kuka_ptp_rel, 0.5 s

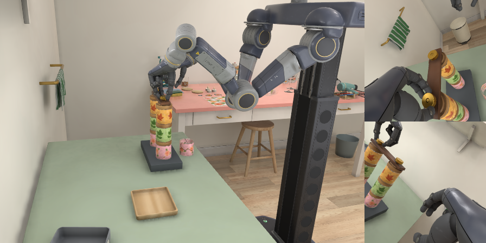R joints -12 22 55 119 40 -100 -50, 465 -269 1045, 39 18 -90, 83 36 43, 40, tips 15 19 124, 24 74 125, 6 74 125, -10 40 66, -22 39 59. L joints -15 57 16 73 18 -107 -49, 582 56 1072, 0 0 -100, -48 88 0, 22, tips 15 -29 124, 24 -66 126, 6 -64 125, -10 -41 57, -22 -41 51. Torso joints 642. Base. Camera 837 1118 1344, -28 -91 -32, -96 28 3

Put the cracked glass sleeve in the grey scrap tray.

R: GRIP(40.5)
L: PTP_REL {A1 -1.51, A2 -2.37, A3 -0.32, A4 5.25, A5 -3.80, A6 2.35, A7 8.90}
L: GRIP(28.6)
L: SET_thumb({thumb_x -1.4, thumb_y 15.6, thumb_z 3.3})
L: SET_index({index_x 1.2, index_y -11.2, index_z 2.3})
L: SET_middle({middle_x -0.1, middle_y -8.3, middle_z 2.4})
